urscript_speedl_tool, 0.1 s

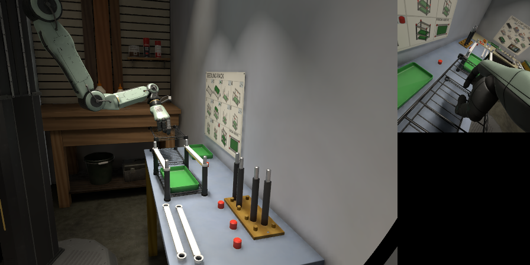R -171 332 1355, 13 99 6, 38 0 -93, 13, tips 23 33 129, 23 77 131, 8 54 76, -13 51 67. Base. Camera 476, 0 23 97, 100 -2 0

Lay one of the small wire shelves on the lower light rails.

speedl(in_tool([-0.006, 0.162, -0.161, 0.04, 0.01, -0.05]), a=5)
rq_move(255)
set_thumb([0.000, 0.000, 0.000])
set_index([0.000, 0.000, 0.000])
set_middle([0.000, 0.000, 0.000])
set_ring([0.000, 0.000, 0.000])
set_base([0.000, 0.000, 0.00])
